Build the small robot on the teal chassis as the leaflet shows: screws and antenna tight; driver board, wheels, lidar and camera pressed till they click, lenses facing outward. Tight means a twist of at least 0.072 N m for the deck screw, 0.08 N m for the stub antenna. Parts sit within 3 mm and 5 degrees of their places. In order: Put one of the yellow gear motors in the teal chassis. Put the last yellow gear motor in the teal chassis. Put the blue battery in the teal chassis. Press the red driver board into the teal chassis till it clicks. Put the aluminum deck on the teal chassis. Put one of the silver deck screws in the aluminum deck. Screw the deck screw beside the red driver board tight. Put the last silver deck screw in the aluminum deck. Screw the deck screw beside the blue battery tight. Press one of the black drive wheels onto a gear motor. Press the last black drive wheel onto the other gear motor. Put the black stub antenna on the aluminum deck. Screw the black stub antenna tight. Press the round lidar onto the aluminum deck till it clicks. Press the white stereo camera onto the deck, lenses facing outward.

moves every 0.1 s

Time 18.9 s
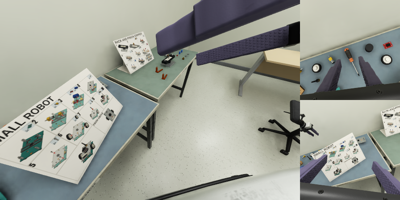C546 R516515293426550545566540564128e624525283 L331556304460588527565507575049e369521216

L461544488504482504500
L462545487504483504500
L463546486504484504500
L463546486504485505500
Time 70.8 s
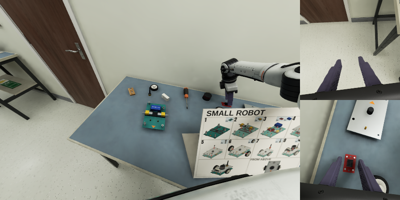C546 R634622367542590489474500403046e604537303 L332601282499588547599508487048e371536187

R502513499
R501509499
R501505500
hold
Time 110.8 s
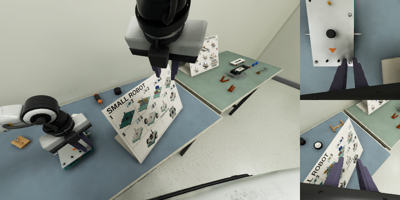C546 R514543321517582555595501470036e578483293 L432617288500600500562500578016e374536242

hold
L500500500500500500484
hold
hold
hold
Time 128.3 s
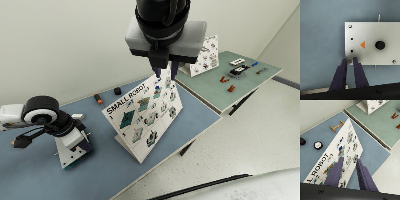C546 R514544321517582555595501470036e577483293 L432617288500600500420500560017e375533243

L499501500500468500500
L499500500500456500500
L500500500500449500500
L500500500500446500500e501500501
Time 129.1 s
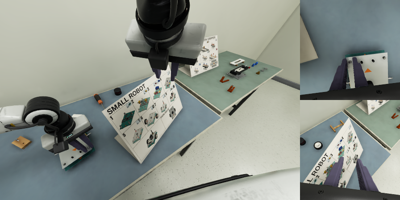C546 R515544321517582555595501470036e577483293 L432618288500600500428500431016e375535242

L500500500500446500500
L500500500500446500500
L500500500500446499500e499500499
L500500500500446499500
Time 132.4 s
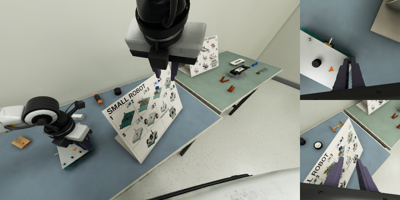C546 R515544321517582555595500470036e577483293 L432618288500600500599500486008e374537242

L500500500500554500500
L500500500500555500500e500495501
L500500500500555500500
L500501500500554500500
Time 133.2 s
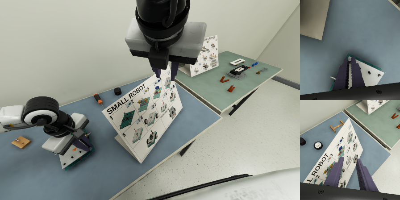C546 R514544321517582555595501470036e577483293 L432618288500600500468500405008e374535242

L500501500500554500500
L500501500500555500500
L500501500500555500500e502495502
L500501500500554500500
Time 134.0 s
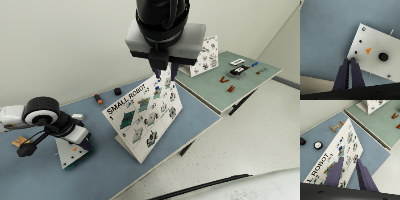C546 R515544321517582555595501470036e577483293 L432618288500600500404500529008e374534242

L500501500500539500500e502498502
L500501500500523500500
L500501500500509500500
hold
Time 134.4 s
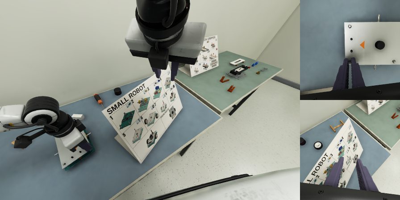C546 R514544321517582555595500470036e577483293 L432618288500600500423500563008e375533243

hold
L500501500500499500510
L500501500500499500508
hold
hold
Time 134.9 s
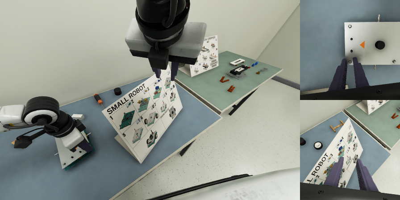C546 R514544321517582555595501470036e577483293 L432618288500600500422500563018e375533243

L500501500500498500500
L500501500500485500500
L500501500500468500500
L500501500500454500500
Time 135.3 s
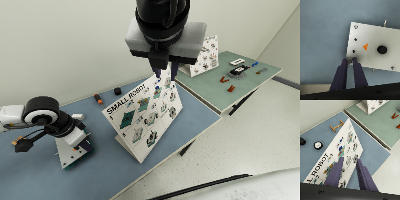C546 R514544321517582555595501470036e577483293 L432618288500600500410500543016e375534243

L500501500500447500500e500499500
L499501501500445500500
L500501501500444500500
L500501500500444500500
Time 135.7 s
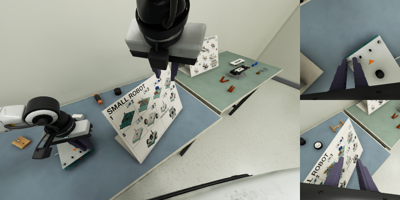C546 R514544321517582555595501470036e577483293 L432618288500600500404500473016e375534243

L500501500500444500500
L499501500500444500500e498501499
L499501500500444500500
L499501500500444500500
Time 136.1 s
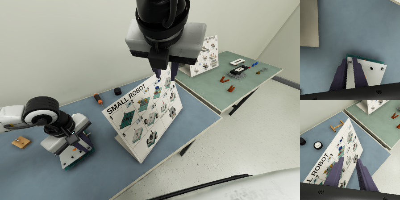C546 R514544321517582555595501470036e577483293 L432618288500600500457500410016e374535242

L500501500500444499500e500502499
L500501500500444500500
L500501500500444500500
L500501500500444500500e499501499
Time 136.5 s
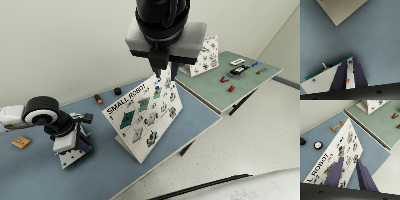C546 R514544321517582555595501470036e577483293 L432618288500600500549500413016e374536242

L500501500501444500500
L500501500500444500500
L501501500500444499500
L500501501500444500500e500499501
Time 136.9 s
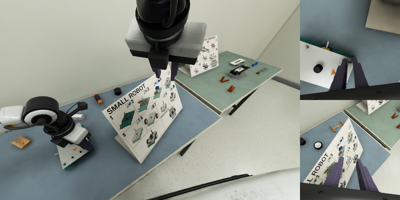C546 R514544321517582555595501470036e577483293 L432618288500600500598500479016e374537241

L500501500500444500500
L501501499500444500500
L500501500500444500500
L500502499500444500500
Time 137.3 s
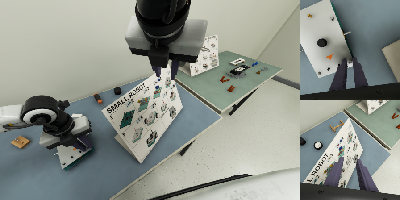C546 R515543321517582555595501470036e578483293 L432617288500600500580500560016e374537242

L500502500500444500500
L501502500500444500500e501502501
L501502501500445500500
L500502501500451500500
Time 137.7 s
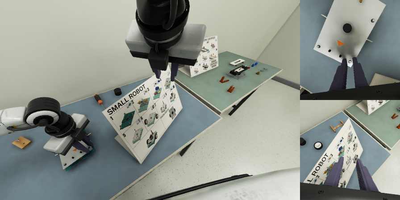C546 R514545321517582555595501470036e577483293 L432619288500600500508500600015e374540242

L499503500500460500500e500501500
L498503500500476500500
L499503500500491500500
hold
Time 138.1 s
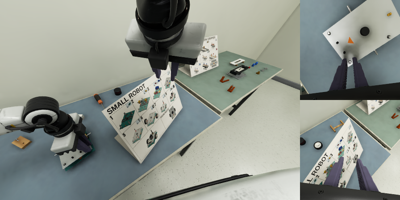C546 R514544321517582555595501470036e577483293 L432618288500600500470500595016e374539241

hold
L500503500500501500484
hold
hold
hold
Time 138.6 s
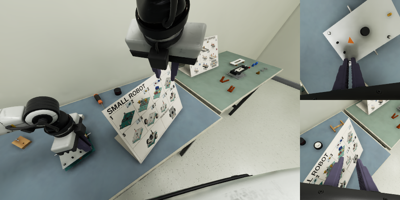C546 R514544321517582555595501470036e577483293 L432618288500600500469500595008e374539241

hold
hold
L500503500500507500500
L500503500500523500500
L500503500500538500500
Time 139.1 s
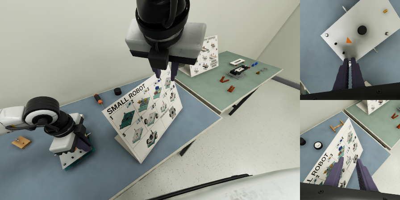C546 R514544321517582555595501470036e577483293 L432618288500600500484500599008e374539241

L500503500500548500500
L500503500500554500500e501496502
L500503500500555501500
L500503500500555500500
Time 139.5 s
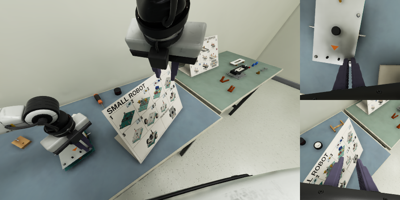C546 R514544321517582555595501470036e577483293 L432617288500600500556500583008e374538242

L500503500500556500500
L500503500500556500500
L500503500500555500500e500495501
L500503500500555500500
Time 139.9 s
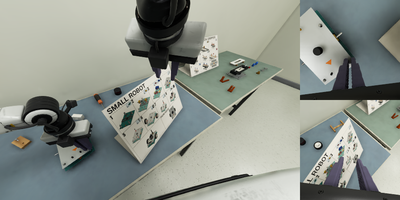C546 R514544321517582555595501470036e577483293 L432617288500600500599500515008e374537242

L500503500500555500500
L500503500500555500500
L500503500500556500500
L500503500500556500500e500496501
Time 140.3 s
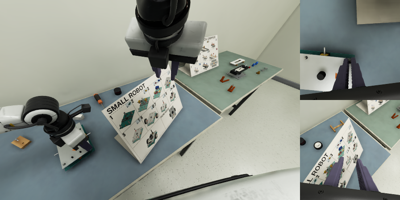C546 R514544321517582555595501470036e577483293 L432617288500600500579500438008e374536242

L500503500500556500500
L499503500500556500500
L499503500500556500500
L499503500500555500500
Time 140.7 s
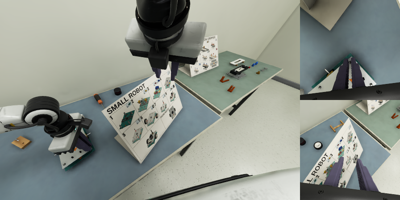C546 R514544321517582555595501470036e577483293 L432618288500600500508500400008e374535242

L499503500500555500500e500498501
L499503500500556500500
L499503500500556500500
L499503500500552500500
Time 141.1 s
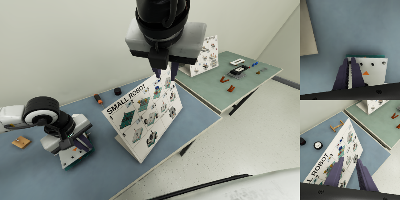C546 R514544321517582555595501470036e577483293 L432618288500600500432500426008e374535242

L499503501500544500500e500498501
L499503501500533500500
L499503501500517500500
hold
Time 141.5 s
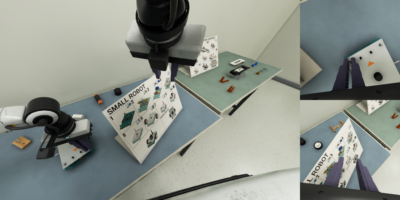C546 R514545321517582555595501470036e577483293 L432618288500600500406500465007e374535243

L500503501500502500500
hold
R500499501 L500500500500500500500
hold
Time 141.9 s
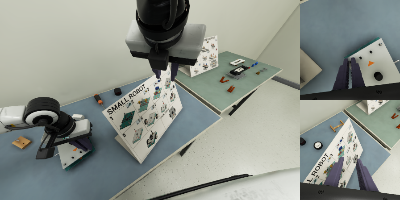C546 R515544321517582555595500470036e577483293 L432618288500600500406500465007e375535242

hold
hold
L500500500500500500510
hold
hold
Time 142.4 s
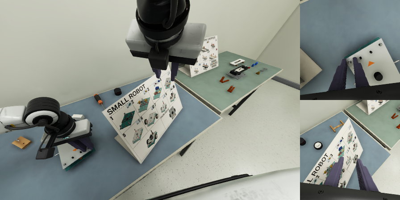C546 R515544321517582555595501470036e578483293 L432618288500600500406500465018e375535242

hold
L499498501500499500500
L497490504500496500500
L493483509500490500500
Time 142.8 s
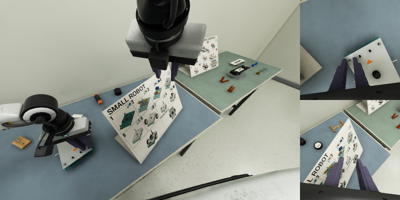C546 R515544321517582555595501470036e578483293 L431615289500600500408500461017e374534242

L483482518500478500500
L473484526500468500500
R499500500 L465488528500461500500
L462491528500457500500
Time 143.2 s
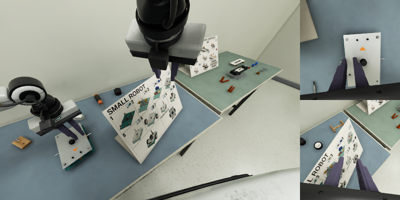C546 R514544321517582555595501470036e577483293 L419609300500600500439500421017e374532240

L461494524500456500500e499496497
L461497520500455500500e498496495
L461498517501455501500
L462499514501456501500
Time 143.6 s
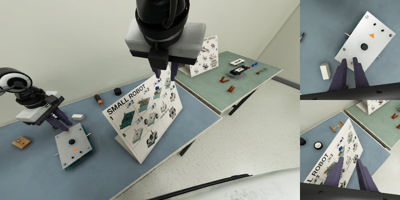C546 R514544321517582555595501470036e577483293 L401607308501600500503500400017e373531239

L463499512500456500500
L462500510500455500500
L462500508500455501500
L462501505500456501500
